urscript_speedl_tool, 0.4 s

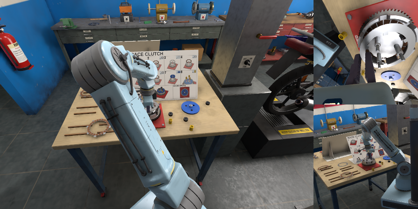R -43 511 539, 2 99 -17, -10 17 98, 11. Head -40 42. Camera 611, 0 67 74, 100 0 0

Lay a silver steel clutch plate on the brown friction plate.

speedl(in_tool([0.000, 0.007, 0.041, 0.00, 0.00, 0.00]), a=5)
rq_move(230)
set_head([0.00, 0.00])
